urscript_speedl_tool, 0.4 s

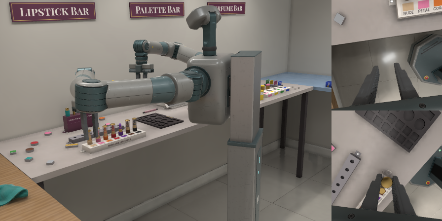R -147 409 1888, -3 100 -9, 93 0 -36, 24. L -339 485 1421, 0 100 0, 74 0 67, 36. Base. Camera 622, -1 26 97, 100 3 0

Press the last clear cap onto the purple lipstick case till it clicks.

speedl(in_tool([-0.236, -0.061, 0.031, 0.00, -0.02, -0.06]), a=5) # right
rq_move(255) # right
speedl(in_tool([-0.001, -0.001, 0.001, 0.00, 0.00, 0.00]), a=5) # left
rq_move(184) # left
set_base([0.000, 0.000, 0.000])
